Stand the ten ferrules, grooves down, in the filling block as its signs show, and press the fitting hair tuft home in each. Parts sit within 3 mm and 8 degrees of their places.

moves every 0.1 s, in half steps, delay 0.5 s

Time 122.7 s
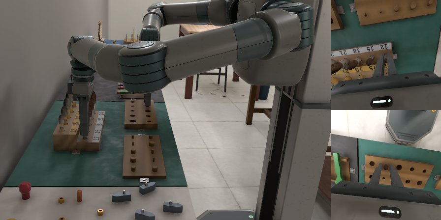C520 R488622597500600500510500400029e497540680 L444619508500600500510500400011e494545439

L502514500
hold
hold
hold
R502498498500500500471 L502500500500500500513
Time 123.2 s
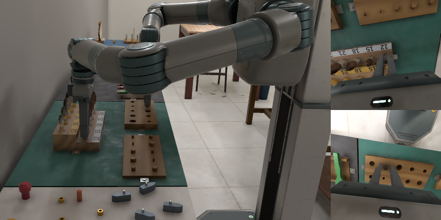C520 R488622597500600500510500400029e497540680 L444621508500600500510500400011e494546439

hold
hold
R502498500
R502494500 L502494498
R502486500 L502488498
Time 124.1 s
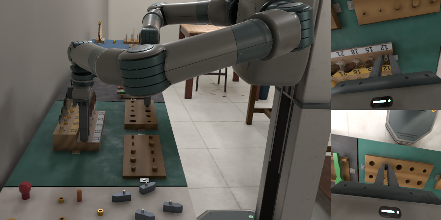C520 R488622597500600500510500400011e497540680 L444622508500600500510500400024e494547439

R463446421e437472424 L522448486
R450456395e422474399 L536448473
R443466380 L550452462
R442472373 L561456454
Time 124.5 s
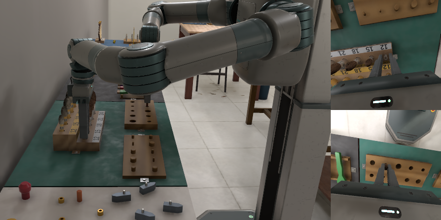C520 R488618597500600500510500400011e497538680 L444619508500600500510500400024e494545439

R440476373 L566460451
R440480373 L570464450
R440482373 L570470450
R440484373 L572472450e544482443
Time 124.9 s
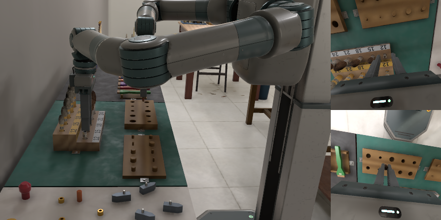C520 R483610587500600500510500400011e489533671 L447611506500600500510500400040e495541436

R438484373 L572476450e547484444
R438486373 L572476450e549480444
R438486373 L572480450e551486446
R438488373 L570482450
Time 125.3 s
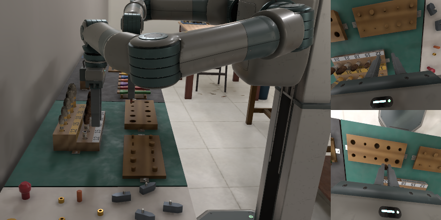C520 R473606566501600501510500400011e477531650 L457605498500600500510500400040e501538426

R438490373 L567484455
R438492375 L561488458
R441498383 L553496466
R448502394 L542506474
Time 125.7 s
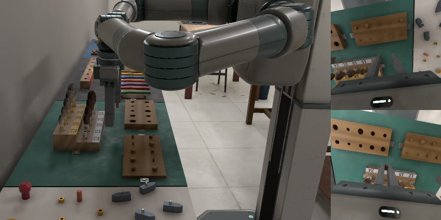C520 R462603543501600501510501400011e470530624 L469600489500600500510500400040e511534413

R458510418 L528514485
R472518448 L515516493
R485520474 L508512499
hold
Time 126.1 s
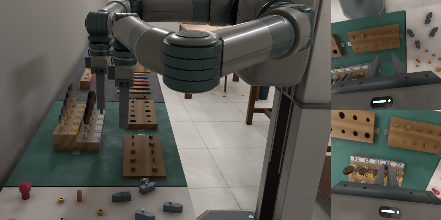C520 R451602522501600501510501400011e469530602 L480598481500600500510500400040e520533405

hold
R500500502
hold
hold
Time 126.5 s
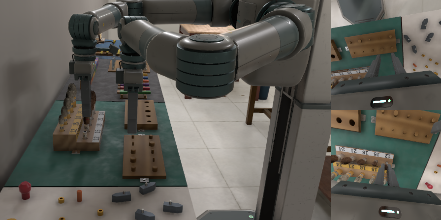C520 R445604508501600501510500400011e470532589 L484600478500600500510500400040e523535403

hold
R503498504
R503498506 L501498506
hold
hold
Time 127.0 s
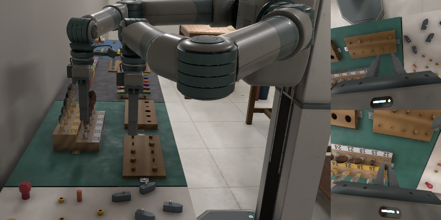C520 R444606508500600500510500400011e471532589 L484601478500600500510500400040e523535403

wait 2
R501510504
R501524504
R501532504
R500534502
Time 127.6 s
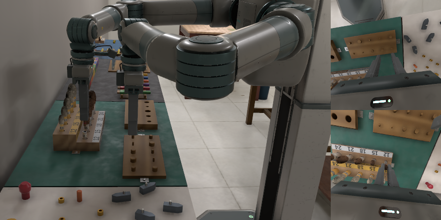C520 R444606508500600500510500400011e471532589 L484601479500600500510500400040e523535403

R502534502
R502538502
R502546502
R502550502
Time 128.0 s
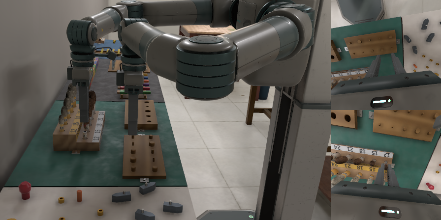C520 R444608508500600500510500400011e471533589 L484601479500600500510500400040e523535403

R502538502
R503534504
R503520504
R503508504
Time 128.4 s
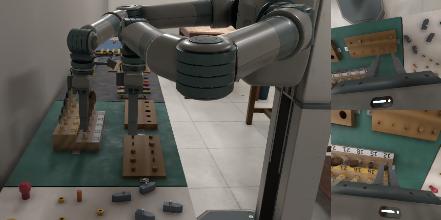C520 R444614508500600500510500400013e471537589 L484601479500600500510500400040e523535403

R503504504
hold
hold
hold
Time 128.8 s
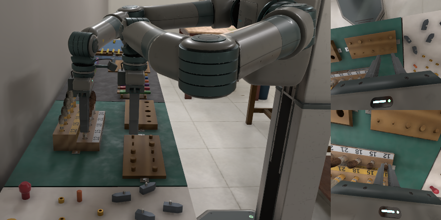C520 R444615508499600499510499400013e471538588 L485601479500600500510500400040e523535403

hold
hold
R503502504500500500511
R503500504500500500515
